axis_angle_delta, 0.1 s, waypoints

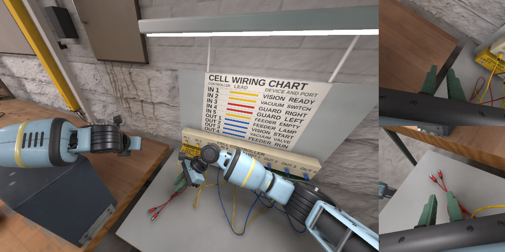R 396 51 129, -22 65 -73, 95 32 0, 21. L 507 234 254, 66 -1 -75, 0 -100 1, 21. Base. Head 0 34. Camera 99 0 641, 83 0 -56, 0 -100 0

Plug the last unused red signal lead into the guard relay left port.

right position: -2.7 5.6 -3.1; rotation: 0.01 0.00 1.00 20.9
left position: 0.0 -0.1 0.1
base: 0.0 0.0 0.0
head: 0.6 0.5
